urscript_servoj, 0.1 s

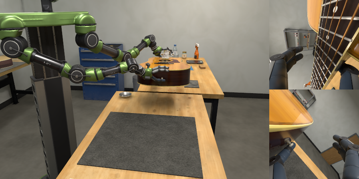R joints -64 55 47 19 -52 22, 465 593 309, 57 82 -10, 52 -26 81, 102, tips 0 -60 145, 12 59 147, -12 59 147. L joints 101 57 58 19 -94 -41, 53 1027 315, 52 76 -39, -23 -31 -92, 60, tips 0 40 145, 12 -38 147, -12 -37 147. Torso joints 675. Camera 1538 -411 741, -77 54 -34, 58 81 -2
servoj([-1.1185, 0.9663, 0.8213, 0.3372, -0.9063, 0.3896]) # right
rq_move(50) # right
set_thumb([0.000, -0.060, 0.145]) # right
set_index([0.012, 0.059, 0.147]) # right
set_middle([-0.012, 0.059, 0.147]) # right
servoj([1.7666, 0.9929, 1.0081, 0.3286, -1.6365, -0.7219]) # left
rq_move(133) # left
set_thumb([0.000, 0.040, 0.145]) # left
set_index([0.012, -0.038, 0.147]) # left
set_middle([-0.012, -0.037, 0.147]) # left
set_torso([0.675])

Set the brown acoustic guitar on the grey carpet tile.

servoj([-1.1225, 0.9638, 0.8258, 0.3739, -0.8898, 0.3899]) # right
rq_move(47) # right
set_thumb([0.000, -0.061, 0.145]) # right
servoj([1.7610, 0.9866, 1.0245, 0.3295, -1.6564, -0.6968]) # left
rq_move(164) # left
set_thumb([0.000, 0.034, 0.145]) # left
set_middle([-0.012, -0.038, 0.147]) # left
set_torso([0.697])
